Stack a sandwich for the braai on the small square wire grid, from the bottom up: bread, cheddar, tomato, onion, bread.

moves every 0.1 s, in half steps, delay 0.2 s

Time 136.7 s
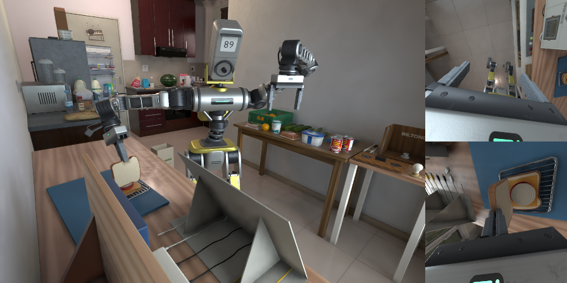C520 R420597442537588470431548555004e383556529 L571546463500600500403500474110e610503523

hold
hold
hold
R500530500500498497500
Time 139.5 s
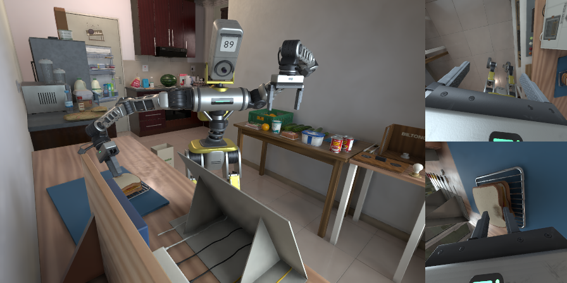C520 R405617454551577461439564547032e385563546 L571546463500600500403500474110e610503523

R490466507517500522500e493472487
R496468504517500522500
R499480501510500513500
hold
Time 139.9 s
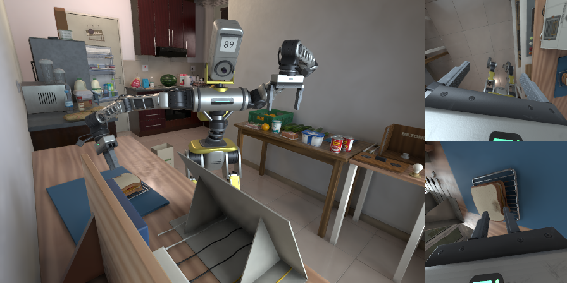C520 R403611456540586469432550553032e384560545 L571546463500600500403500474110e610503523

hold
R485484510509500511540
R469468523519500524540
R459458533524500532540
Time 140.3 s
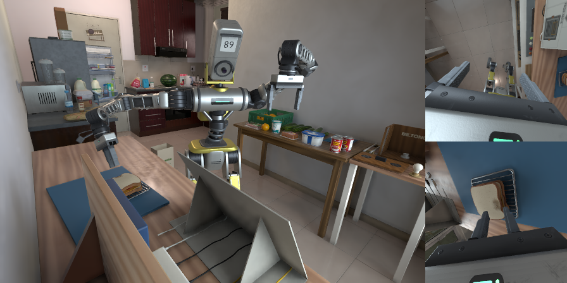C520 R402609456536589472430545555033e384558544 L571546463500600500403500474110e610503523

R452454537529500536528
R457458533524500532500
R468468524519500524500
R476476519516500518500
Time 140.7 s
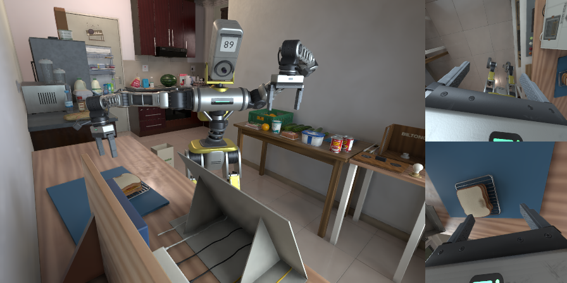C520 R393599463513599490422516561100e383553541 L571546463500600500403500474110e610503523

R482482513511500514500
R492492506e500502494
R497498503e500504497
Re501504499
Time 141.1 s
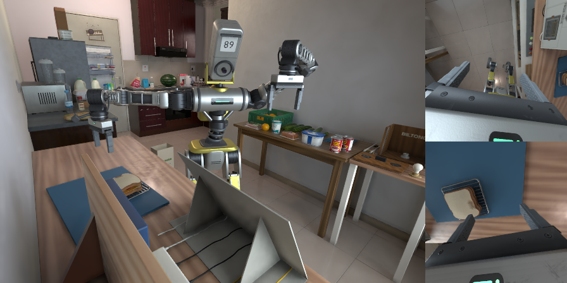C520 R388594467500600500421500562100e383550538 L571546463500600500403500474110e610503523

hold
hold
hold
hold
